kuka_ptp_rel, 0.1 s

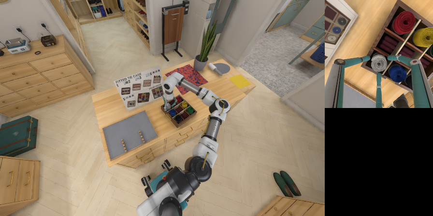R joints 103 68 -90 90 -88 96 19, 542 -390 70, 0 0 -100, -100 -5 0, 63, tips 0 -38 199, 33 18 199, -33 19 199. Torso joints 274. Camera 123 -49 923, 43 -29 -85, -56 -83 0

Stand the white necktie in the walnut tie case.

PTP_REL {A1 0.77, A2 -0.20, A3 0.45, A4 -0.30, A5 0.27, A6 1.17, A7 -0.04}
GRIP(67.8)
SET_thumb({thumb_x 0.0, thumb_y -3.4, thumb_z -0.2})
SET_index({index_x 1.0, index_y 1.6, index_z 0.0})
SET_middle({middle_x -2.5, middle_y 0.9, middle_z 0.0})
